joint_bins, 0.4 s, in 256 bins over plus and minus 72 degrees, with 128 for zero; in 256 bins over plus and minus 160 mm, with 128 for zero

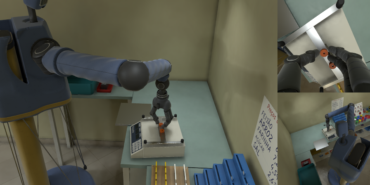R joints 114 68 -129 118 -71 0 -163, 604 -480 129, 1 0 -100, 51 -86 0, 24, tips 0 -24 177, 15 23 178, -15 23 178. Torso joints 748. Base. Camera -78 -1553 1048, 39 78 -49, 89 -45 -1

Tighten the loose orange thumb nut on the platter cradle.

128 128 128 128 128 128 129 25 128 132 128 128 124 128 128 125 128 128 128 128 128
